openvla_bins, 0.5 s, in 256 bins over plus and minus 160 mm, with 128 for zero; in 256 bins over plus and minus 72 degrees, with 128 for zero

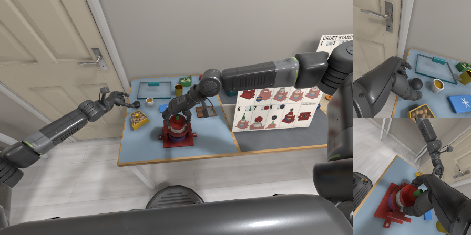R 6 17 562, 1 59 81, -100 0 1, 63, tips 15 9 124, 24 86 125, 6 87 125, -10 42 56, -22 42 51. L -262 -95 726, 67 8 74, 49 71 -52, 52, tips 15 -1 124, 15 -92 126, 6 -44 74, -10 -40 66, -22 -39 60. Base. Head -5 53. Camera 598, 0 -59 -81

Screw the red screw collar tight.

128 129 128 128 156 167 128 128 128 128 128 128 128 128 128 128 128 128 128 128 128 128 127 128 128 128 128 128 137 128 128 128 128 128 128 128 128 128 128 128 128 128 128 128 128 128 128 128 128
